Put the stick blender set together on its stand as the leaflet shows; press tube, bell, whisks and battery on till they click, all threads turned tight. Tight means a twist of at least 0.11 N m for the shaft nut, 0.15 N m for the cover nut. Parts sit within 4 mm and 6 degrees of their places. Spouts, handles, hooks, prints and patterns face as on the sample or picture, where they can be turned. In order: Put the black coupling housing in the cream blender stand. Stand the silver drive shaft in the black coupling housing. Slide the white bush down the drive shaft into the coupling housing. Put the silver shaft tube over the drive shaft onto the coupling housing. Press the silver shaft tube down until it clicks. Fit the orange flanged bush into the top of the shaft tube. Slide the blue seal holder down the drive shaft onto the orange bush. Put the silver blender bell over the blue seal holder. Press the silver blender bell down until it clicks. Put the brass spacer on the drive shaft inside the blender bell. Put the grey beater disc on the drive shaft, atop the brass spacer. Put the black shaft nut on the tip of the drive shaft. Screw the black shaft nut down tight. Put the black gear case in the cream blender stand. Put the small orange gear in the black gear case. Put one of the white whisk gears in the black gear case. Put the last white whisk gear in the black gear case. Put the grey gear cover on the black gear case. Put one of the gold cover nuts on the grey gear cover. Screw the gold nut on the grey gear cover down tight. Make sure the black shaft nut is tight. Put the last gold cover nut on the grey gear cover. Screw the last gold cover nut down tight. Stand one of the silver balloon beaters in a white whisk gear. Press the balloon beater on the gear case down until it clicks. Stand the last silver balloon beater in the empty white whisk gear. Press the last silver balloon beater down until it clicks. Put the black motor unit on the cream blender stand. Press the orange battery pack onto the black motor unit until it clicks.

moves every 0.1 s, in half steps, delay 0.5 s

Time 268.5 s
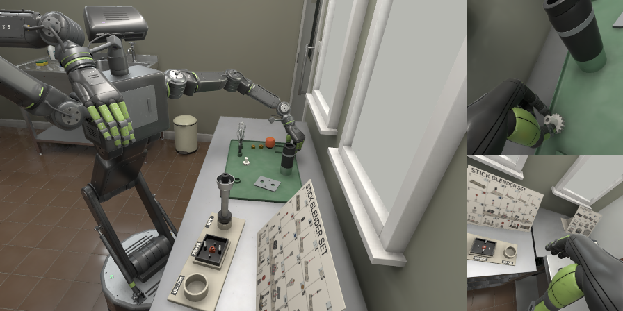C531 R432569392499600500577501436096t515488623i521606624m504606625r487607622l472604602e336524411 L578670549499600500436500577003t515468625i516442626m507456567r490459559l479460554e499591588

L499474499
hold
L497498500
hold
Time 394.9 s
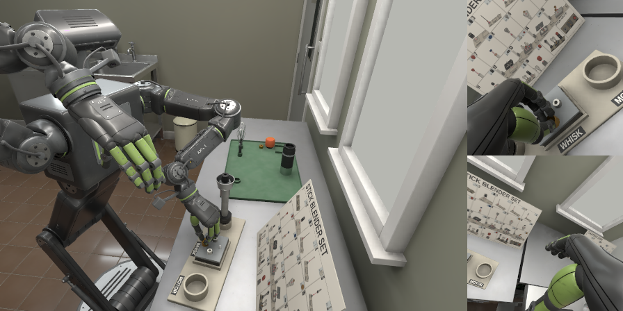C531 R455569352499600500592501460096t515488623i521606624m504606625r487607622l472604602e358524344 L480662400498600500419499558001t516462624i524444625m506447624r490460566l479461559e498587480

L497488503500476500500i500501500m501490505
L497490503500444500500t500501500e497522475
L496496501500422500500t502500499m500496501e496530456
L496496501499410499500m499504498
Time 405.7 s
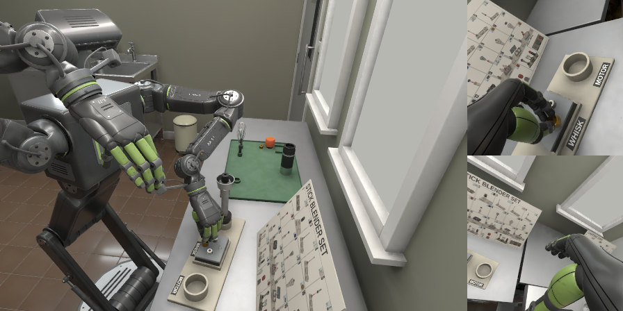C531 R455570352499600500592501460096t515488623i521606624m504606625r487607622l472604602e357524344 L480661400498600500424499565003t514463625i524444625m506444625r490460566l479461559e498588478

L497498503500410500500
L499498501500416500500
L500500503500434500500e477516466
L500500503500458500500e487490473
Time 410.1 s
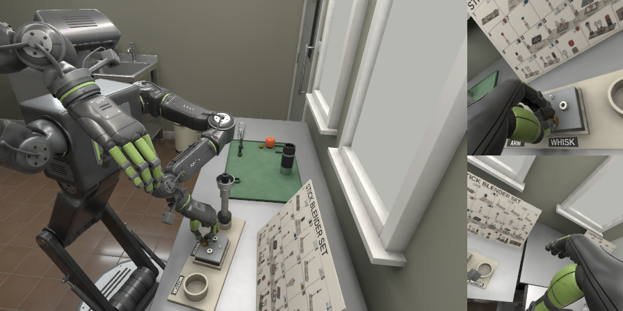C531 R454569352499600500592501460096t515488623i521606624m504606625r487607622l472604602e358524344 L480663399499600499400499508000t518461624i524443626m506449622r490460566l479461559e494595468

L510514510500572500500t491506501m502482508e503472537
L510510507500544500500m502480509
L511498506500512500500t492505501m502479510
L510486504500490500500m502478509
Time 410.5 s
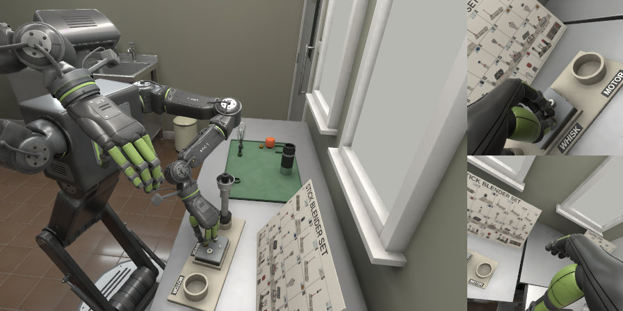C531 R454569352499600500592501460096t515488623i521606624m504606625r487607622l472604602e358524344 L478663399498600500430499572000t519459624i524444625m506452622r490460566l479461559e499587482

L504488501499488499500t502499500m501480508
L499496501t505497499m501488503
Lt506497500m499509497
Lt504498500m499515495
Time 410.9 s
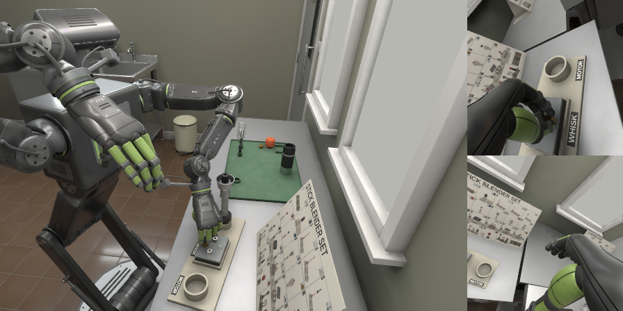C531 R454569352499600500592501460096t515488623i521606624m504606625r487607622l472604602e358524344 L479663400498600500467499594003t511465625i524444625m506450622r490460566l479461559e499581487

Lm499513495
hold
Lt500511500i500489501m500491499
L499496501501500501500
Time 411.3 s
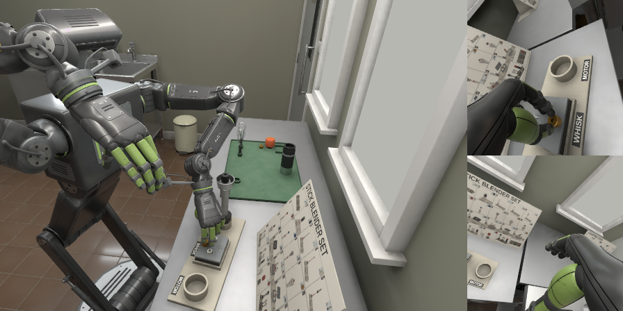C531 R455570352499600500592501460096t515488623i521606624m504606625r487607622l472604602e358524344 L480661400498600500461499592012t512464625i524444625m508429631r490460566l479461559e499581488

L499496501501494501500
L499496501500482500500i500496500
L499498501500466500500
L499498501501446499500e497520466
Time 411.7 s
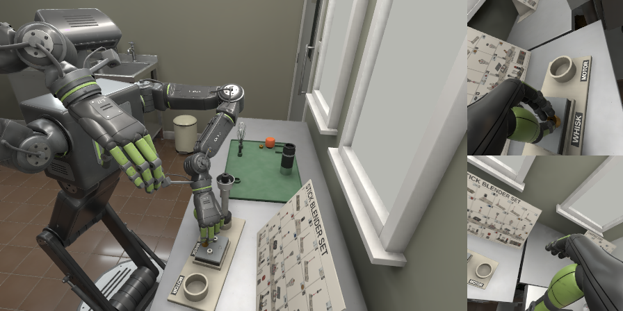C531 R455570352499600500592501460096t515488623i521606624m504606625r487607622l472604602e357524344 L480661400498600500461500592004t515463625i524444625m507443625r490460566l479461559e499581488

L499500501500434497500
L499498501499432499500e490524448
L499498501500432500500
L499498501501432499500e486522443
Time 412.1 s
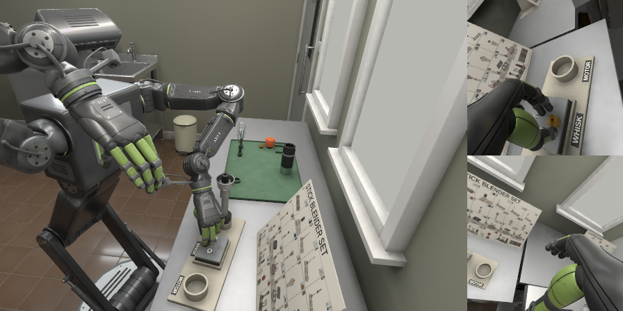C531 R455570352499600500592501460096t515488623i521606624m504606625r487607622l472604602e357524344 L480660400498600500452499588025t515473625i524433626m507433626r490460566l479461559e499583486

L497500503501442499500
L499498501500458500500
L500502503500474500500
L500510503
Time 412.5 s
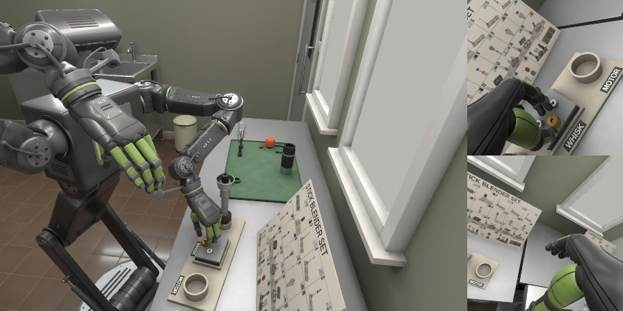C531 R455569352499600500592501460096t515488623i521606624m504606625r487607622l472604602e357524344 L480660400498600500417499555026t515474625i524432626m507433626r490460566l479461559e497588475

L499516504500498500500e497506494
L497516503e497504494
L499510501
hold
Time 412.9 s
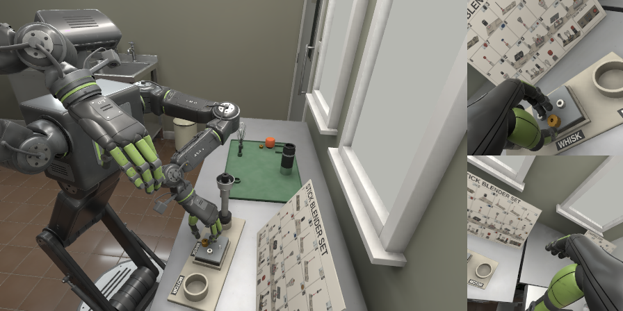C531 R455570352499600500592501460096t515488623i521606624m504606625r487607622l472604602e358524344 L480661399498600500402498519026t515474625i524432626m507433626r490460566l479461559e495592468

hold
Lt500493500i500507500m500506500
hold
Lt500493500i500507500m500506500
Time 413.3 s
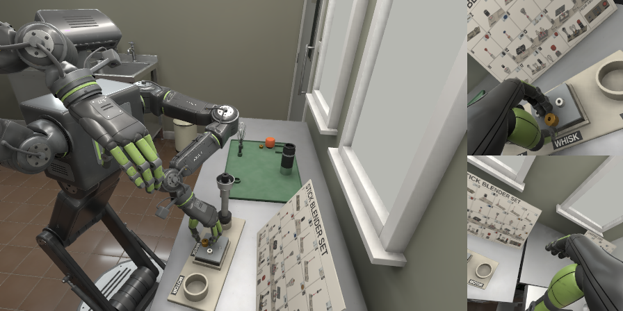C531 R455570352499600500592501460096t515488623i521606624m504606625r487607622l472604602e358524344 L480664400498600500401498517026t515474625i524432626m507433626r490460566l479461559e494593467

Li499502499m500501499
Lt501491497i499506498m499505498r500500499l500500499
Lt502482493i498510496m499508496r500500497l500500497
Lt502476490i498514495m499512495l501500497
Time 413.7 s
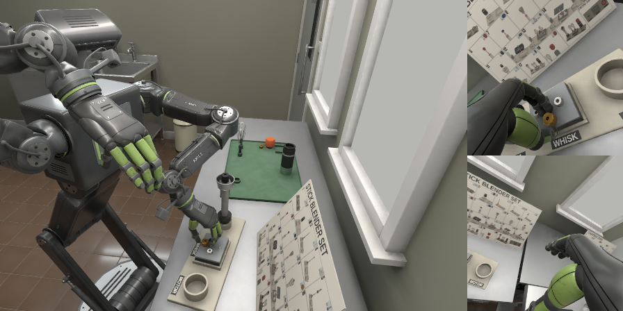C531 R455570352499600500592501460096t515488623i521606624m504606625r487607622l472604602e358524344 L480664400498600500401498517017t515469625i524437626m507437626r490460566l479461559e494593467

L500500503500508500500r500500497
L500502503500518500500t503478492r500500497l501499498
L500502503500534500500l501500498
L500502503500550500500i497512496r500500497l500500498
L500502503500556500500t501478491m500509496r500499497l500500498e513476538
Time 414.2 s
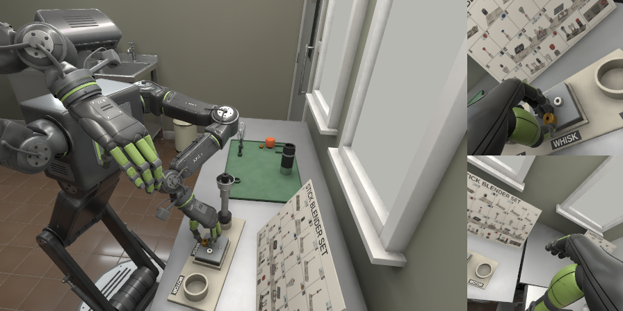C531 R455570352499600500592501460096t515488623i521606624m504606625r487607622l472604602e357524344 L480665400498600500401498517013t515466624i524438625m506439625r490460564l479461557e494594467

L499500501499556501500
L497500500499558501500t496478492m501507497r500499497l500499498
L497500500499558501500
L497500500500558500500t494478491i498514495r500499498l500499498e507474535
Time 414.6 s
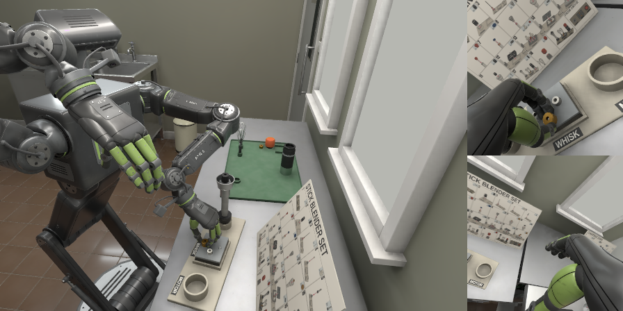C531 R455570352499600500592501460096t515488623i521606624m504606625r487607622l472604602e358524344 L480665400499600501409499540012t518467624i524439625m505441625r490460561l479460555e496591472

L496500501500556500500
L494500500499544501500t491478491m500505497r500499499l500499499
L494500500499528501500
L494500500499514501500t489479491r500498499
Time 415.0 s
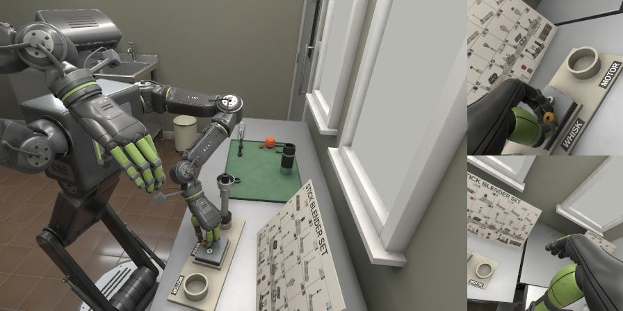C531 R455570352499600500592501460096t515488623i521606624m504606625r487607622l472604602e358524344 L480665400498600501433499574011t521466624i524438626m506442624r490459558l478459552e498587481

Lt488479492
hold
Lt486480492m501505498
Lt494485495i499511497m501504499
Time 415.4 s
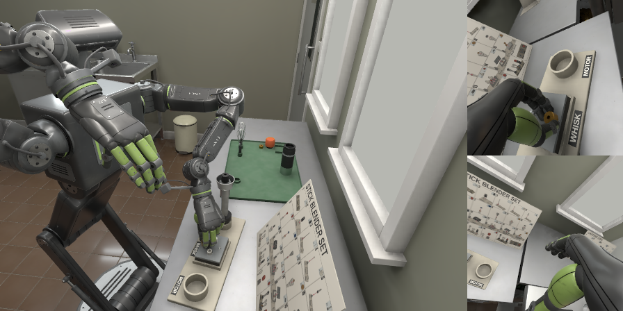C531 R455570352499600500592501460096t515488623i521606624m504606625r487607622l472604602e357524344 L480665400499600501459499591011t522465624i524437626m505442624r490458556l478458551e499582486

L494496500t496495498i500504499m500501499
L494494500t500501500i500499500m500499500
Lt500503500i499497500m500497500
Lt500505500i499495500m500495500
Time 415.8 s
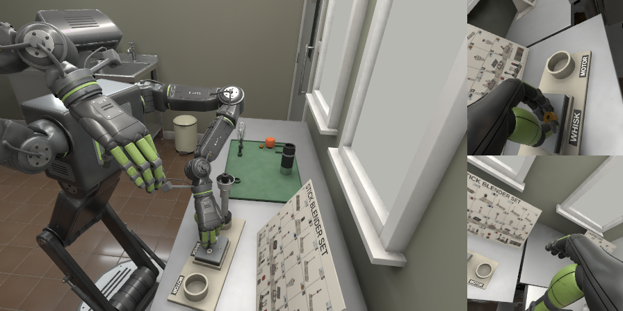C531 R455570352499600500592501460096t515488623i521606624m504606625r487607622l472604602e357524344 L480665400499600500460499592011t522465624i524437626m505442624r490457556l478458551e499582486

Lt495506500i499495499m501492500r500502504l501502504
Lt494505500i500498499m501492500l500501503
Lt494503500m501495501r500502507l501502506
Li500501500m501499501r500500504l500500503
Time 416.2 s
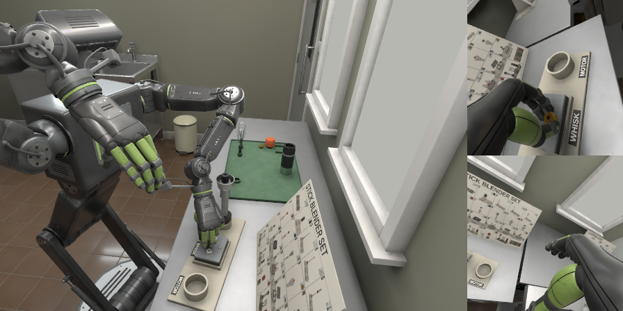C531 R455570352499600500592501460096t515488623i521606624m504606625r487607622l472604602e357524344 L480665400498600500461499592014t523468624i524436626m505441624r490457556l478458551e499582486

L500492503t498500500r500500504l500500503
L500486503l500500502
L500482503r500500502
L499480501e499482499
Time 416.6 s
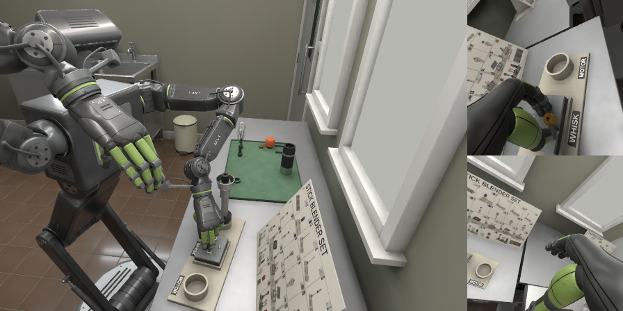C531 R455570352499600500592501460096t515488623i521606624m504606625r487607622l472604602e357524344 L479664400498600500461499592026t517473624i524432625m506432625r490459560l478460555e499582486

L499486501r500501501l501500501e499482496
Lr500501501e499494496
hold
hold
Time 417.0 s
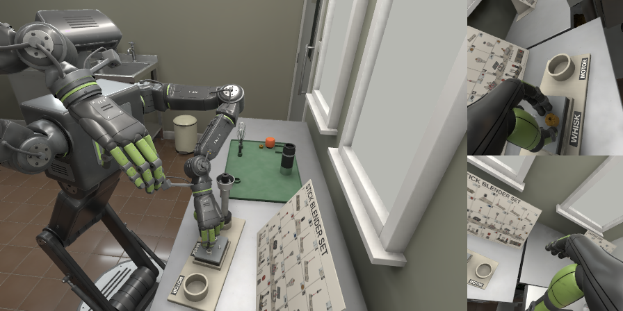C531 R455570352499600500592501460096t515488623i521606624m504606625r487607622l472604602e357524344 L480662400498600500461499592026t515474624i523433625m506433625r490459564l478460558e499580487

L500498503500488500500
L497498503500474500500
L496498501500458500500
L499498501500446500500
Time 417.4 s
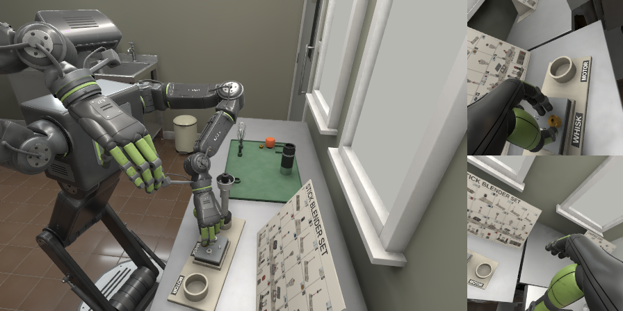C531 R455570352499600500592501460096t515488623i521606624m504606625r487607622l472604602e357525344 L479661400498600500461499592026t515473624i523433625m506433625r490460566l479460559e499578486

L499498501499442499500e494520458
L497498503500440497500
L499500501501440499500
L499500501500442500500e487518451
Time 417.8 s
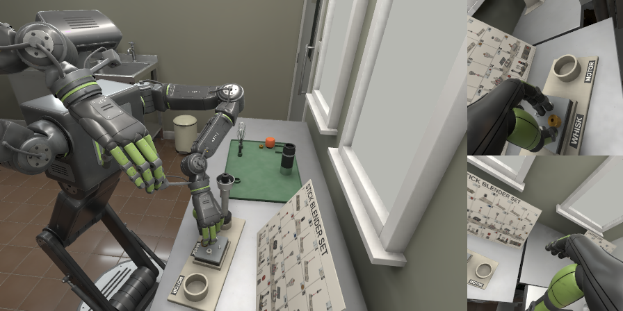C531 R455570352499600500592501460096t515488623i521606624m504606625r487607622l472604602e357525344 L480661400498600500444499583026t515473624i523433625m506433625r490460566l479460559e499581484

L500498503500454500500
L500498503500468500500
L499506504500482500500
L500512503
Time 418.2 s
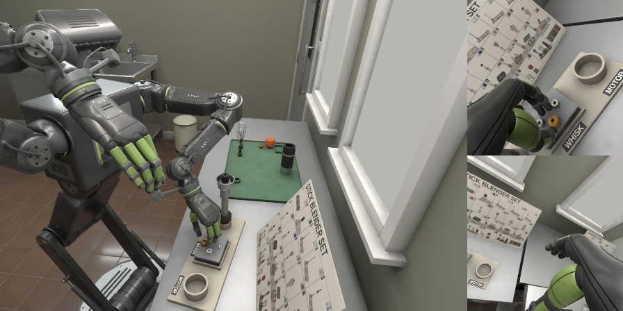C531 R455570352499600500592501460096t515488623i521606624m504606625r487607622l472604602e357524344 L479661400499600500414499551026t515473624i523433625m506433625r490460566l479460559e497586475

L500516503
L499514501
L499508501
hold
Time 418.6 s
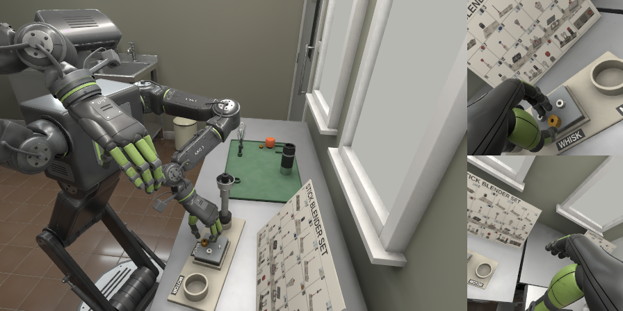C531 R455570352499600500592501460096t515488623i521606624m504606625r487607622l472604602e358524344 L479661400498600500404499527026t515473624i523433625m506433625r490460566l479460559e495589469

hold
Lt500496500i500504500m500505500
hold
Lt500496500i500504500m500505500
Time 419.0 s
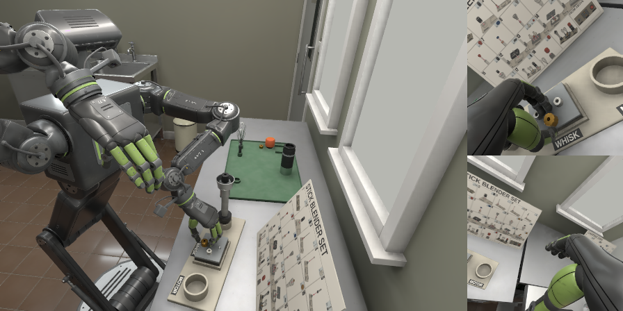C531 R455570352499600500592501460096t515488623i521606624m504606625r487607622l472604602e358524344 L480665400499600500404499526026t515473624i523433625m506433625r490460566l479460559e495591468

Lt500496500i500504500m500505500
Lt500501500i500504500m500506500
Li500505500m500500499
Lt500494498i500502499m500503498
Lt501482495i499505498m499507496r500500498l500500498
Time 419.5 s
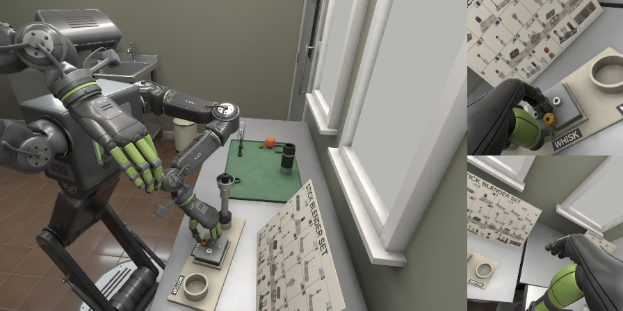C531 R455570352499600500592501460096t515488623i521606624m504606625r487607622l472604602e358524344 L480665400499600500404499527019t515470624i523436625m506437626r490460566l479460559e495591468

Lt502475491i498509496m499512495r500500497
Lt502481494i499507497m499510496l500500497
L499498501500502500500i499508497r500500497
L499500501500508500500t501482494r500500497l501499498
L500502503500518500500t501481494l501499498
L499502504500532500500t501479493i498509497m500511495r500500497l500499498e507488521
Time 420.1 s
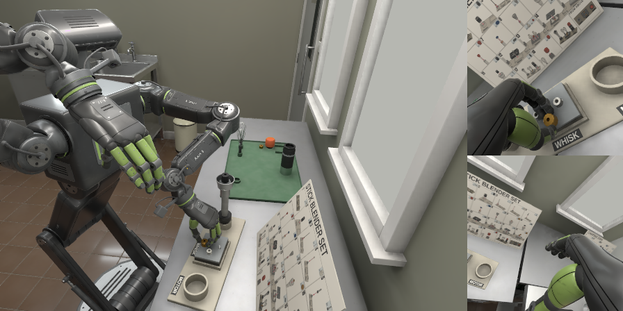C531 R455570352499600500592501460096t515488623i521606624m504606625r487607622l472604602e357524344 L480665400499600500404499527015t515469624i524439625m506439625r490460565l479460558e495591468

L499502504500544500500t502477491i498510496m500511495l500500498
L499502501500550500500t501475490i498512496m500512495r499499497l500500498
L499502501500550500500l500500498e510478535
L497502500499550501500i498513496m499510496
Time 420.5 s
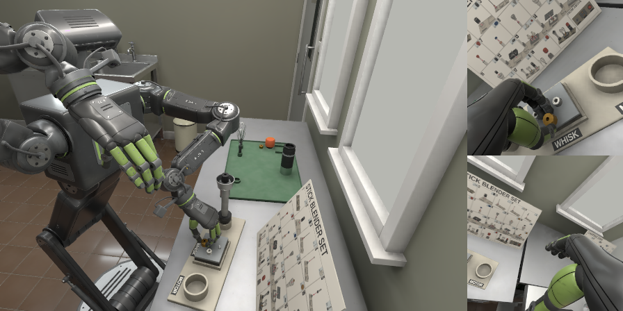C531 R455570352499600500592501460096t515488623i521606624m504606625r487607622l472604602e358524344 L479665400499600500405499531014t516468624i524439625m506440625r491460561l479460555e495591470

L496502501499550501500t496476490i498514495r500499499l500499499
L494500500500552500500
L496500501500550500500t493477491i498515495r500499499l500499499
L496500501499540501500e501476516
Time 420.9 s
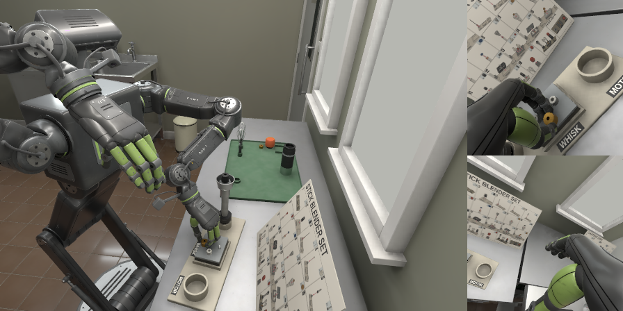C531 R455570352499600500592501460096t515488623i521606624m504606625r487607622l472604602e358524344 L480665400499600500419499559013t519468624i523438625m506442624r490459558l479459553e498586477

L494500500500528503500t490478492m501506497r500499499
Lt488479491i498516494r500499499
L494500500
Lt485479491m501505497
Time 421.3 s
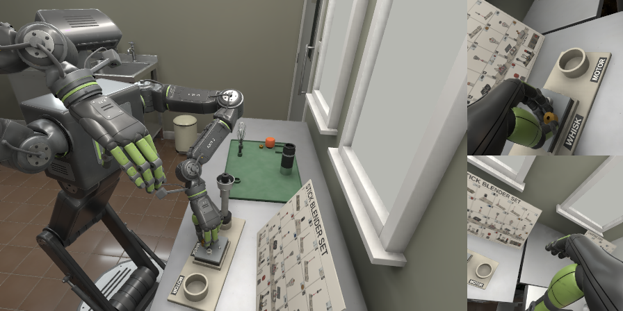C531 R455570352499600500592501460096t515488623i521606624m504606625r487607622l472604602e358524344 L480665400499600500446499584010t523466623i523438625m505444624r490459557l478458551e499583484

L494500500500502500500
Lt493485494i499513496m501503498
L494498500t496495499i500504499m500501500
L493494499t500501500i500499500m500499500
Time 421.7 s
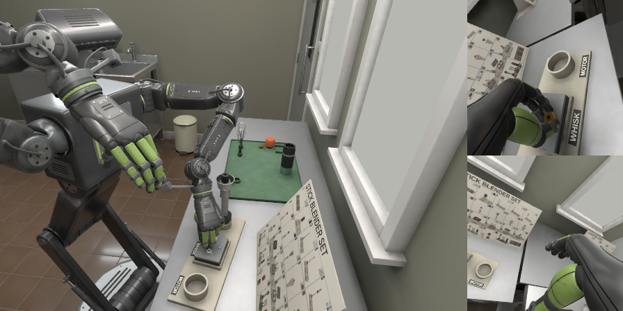C531 R455570352499600500592501460096t515488623i521606624m504606625r487607622l472604602e357524344 L480665400498600501460499592009t524465623i523437625m505445624r490457556l478458551e499579485

Lt500503500i499497500m500497500
Lt499505500i499495500m500495500
L494496500t494506501i500495500m501488501r500500503l500502504
Lt493505501i501498500m501487501r500501503l500501503
Lt493503501i501501500m501488501r500502507l501502506
Lm501496501r500501504l500500503
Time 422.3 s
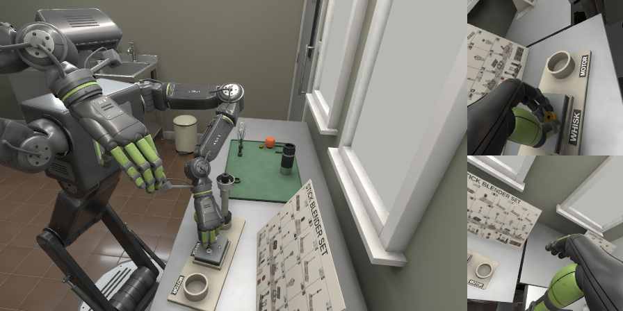C531 R455570352499600500592501460096t515488623i521606624m504606625r487607622l472604602e357524344 L480665400499600501460499592012t525467623i523435626m505444624r490457556l478458551e499579485

L501494501t497501500m501501501l500500503
L500486503m501503500r500500502l500500502
L500480503m500503500
L499480504r500500502
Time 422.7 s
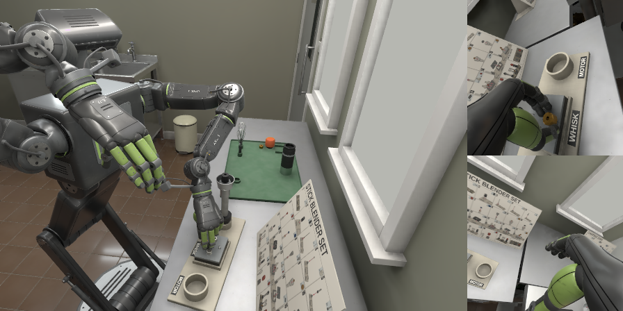C531 R455570352499600500592501460096t515488623i521606624m504606625r487607622l472604602e357524344 L479664400498600501461499592027t518473624i523431626m505431625r490459559l478460554e499579484

L497486503r500500502l501500501
L499494501
hold
Lr500501501l500501501
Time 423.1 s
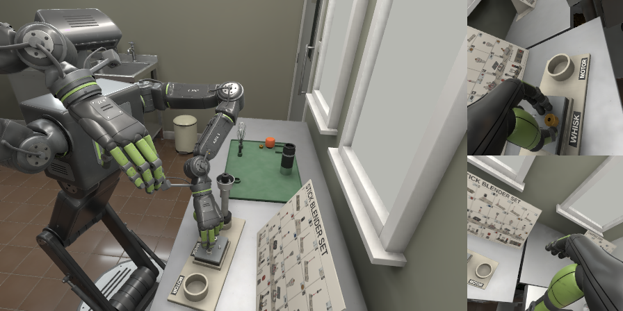C531 R455570352499600500592501460096t515488623i521606624m504606625r487607622l472604602e357524344 L479662400498600501461499592026t515474624i523432626m506432625r490459563l478460558e499577485

hold
L499498501499488501500
L499500501499474501500
L499500501499456499500
L499498501499442499500e496524465
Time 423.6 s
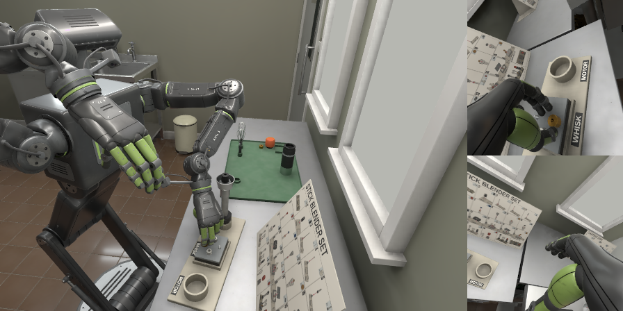C531 R455570352499600500592501460096t515488623i521606624m504606625r487607622l472604602e357524344 L479661400498600501461499592026t515474624i523432626m506433625r490459565l479460559e499576485

L499496501500436500500
L499498501500436500500
L499498501500450500500
L500500503500466500500e491510469
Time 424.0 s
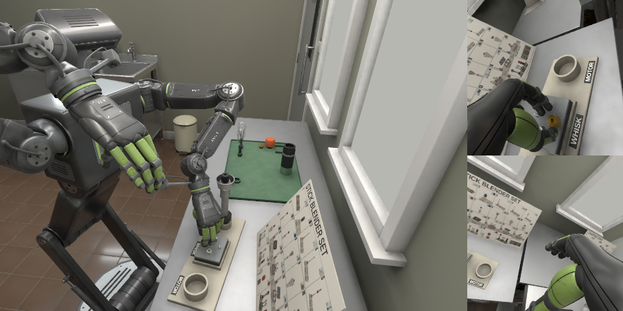C531 R455570352499600500592501460096t515488623i521606624m504606625r487607622l472604602e357524344 L479661400498600500444499583026t515474624i523432626m506433625r490460566l478461560e499580483

L500506503501482499500
L499514504
L497516503500500500500
L500514503
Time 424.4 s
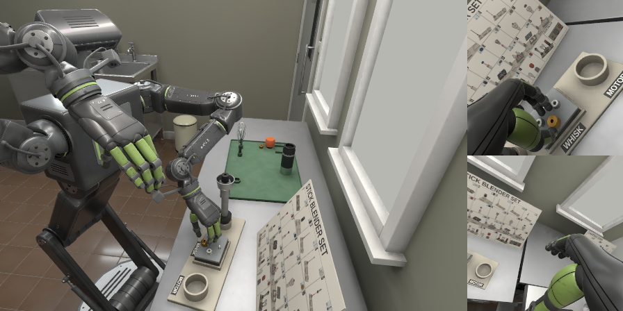C531 R455570352499600500592501460096t515488623i521606624m504606625r487607622l472604602e357524344 L479661400498600499414499551026t515474624i523432626m506433625r490460566l478461560e497585474

L500508503
hold
hold
Lt500495500i500506500m500505500
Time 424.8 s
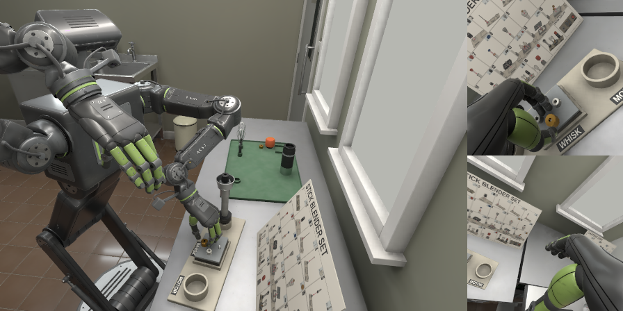C531 R455570352499600500592501460096t515488623i521606624m504606625r487607622l472604602e358524344 L479664400498600500410499543026t515474624i523432626m506433625r490460566l478461560e496587472

hold
Lt500495500i500506500m500506500
Lt500496500i500506500m500506500
Lt500501500i500501500m500506500
Lt500494498i499504498m500502498l500500499
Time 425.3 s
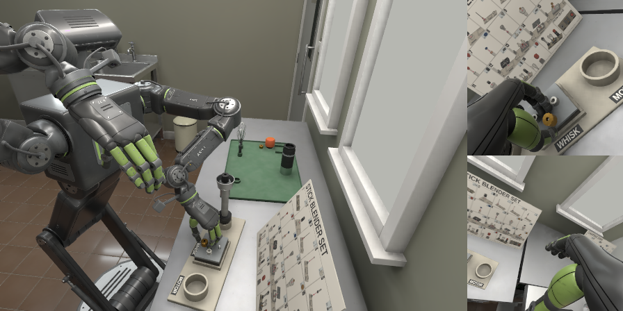C531 R455570352499600500592501460096t515488623i521606624m504606625r487607622l472604602e357524344 L479665400498600500410499544024t515473624i523434626m506434626r490460566l478461560e496588472

Lt501487496i499506497m500504497r500500497l501500498
L497500503t501484495i499508497m500505496l501500497
Lt501489497i499506498m500505498r500500497
L499498501500508500500r500500497l501499497
L499500501500518500500r500500497
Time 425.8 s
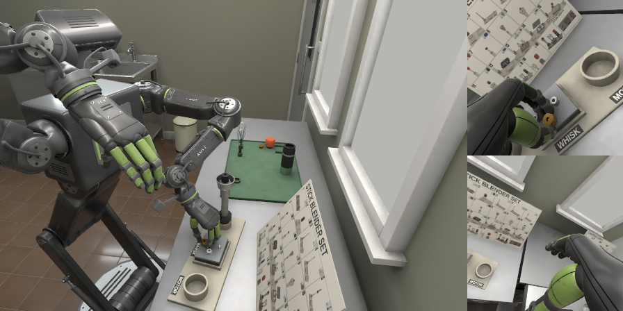C531 R455570352499600500592501460096t515488623i521606624m504606625r487607622l472604602e357524344 L480665400498600500410499544017t515471625i524438626m506440627r490460566l478461560e496588472

L499500501500526500500r500500497l500500498
L499498501500532500500i499507498r500500497l500500498e507486524
L499498501499536501500t501488496i499508498l500500498
L497498503499534501500t500486496m500505498r500499498l500499498e506484525
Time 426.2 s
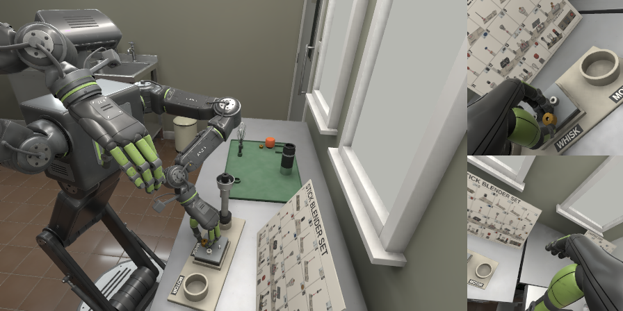C531 R455570352499600500592501460096t515488623i521606624m504606625r487607622l472604602e357524344 L479665400498600500410499544014t515468624i524438625m506439625r490460563l479461557e496588472

L497498503499528499500t499484495i499509497l500499498
L499498501499522499500t497485496r499499498
L497498500500514500500i498510497r499499499l500499499
hold
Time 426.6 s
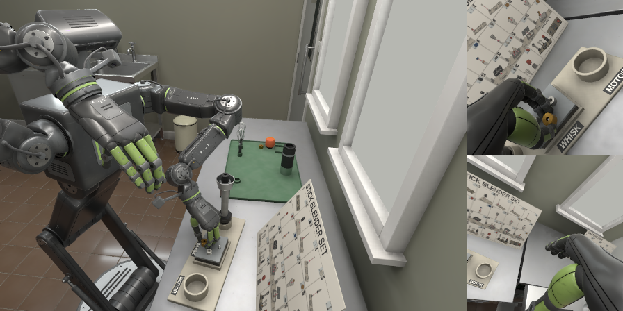C531 R455570352499600500592501460096t515488623i521606624m504606625r487607622l472604602e357524344 L480665400498600500422499562014t517468624i524438625m506441625r491460559l479461554e498585477

hold
L497498500499508501500t495487495r500498499l500499499
L497498500499518501500
L497498500500528500500t494487495
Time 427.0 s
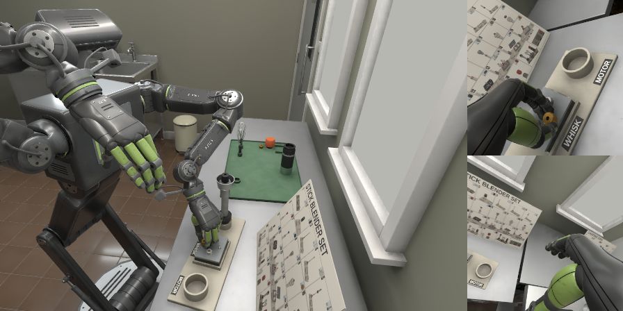C531 R455570352499600500592501460096t515488623i521606624m504606625r487607622l472604602e357524344 L480665400499600500435499576012t519467624i524438625m506441625r490459557l479459552e498583480

L497498500500534500500e501480513
L497498500499532501500t491487495
L496498499499524501500
L494498500500514500500t488487495
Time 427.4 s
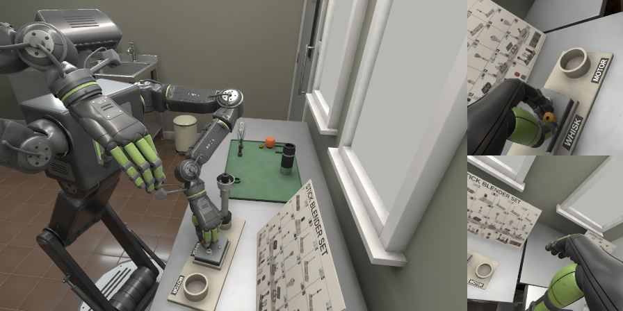C531 R455570352499600500592501460096t515488623i521606624m504606625r487607622l472604602e357524344 L480665400498600500439499579012t519467624i524438626m506441625r490458556l478458551e499583482

hold
hold
Lt493490497i499508497m501501499
Lt497497499i500503499m500501500
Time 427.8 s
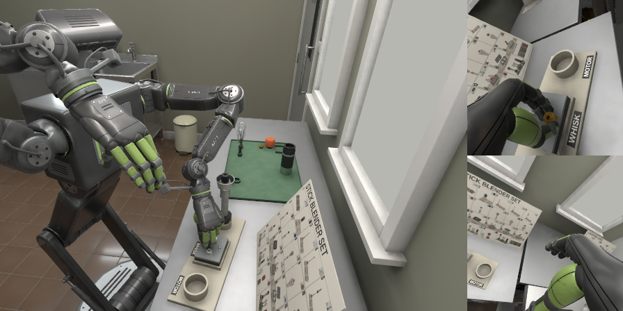C531 R455570352499600500592501460096t515488623i521606624m504606625r487607622l472604602e357524344 L480665400498600500457499590012t521467624i523438626m505443624r490457556l478458551e499579484

L494496500t500501500i500499500m500499500
Lt499503500i500497500m500496500
Lt499503500
hold
Lt500502500i500497500m500497500
Lt500501500m500498500
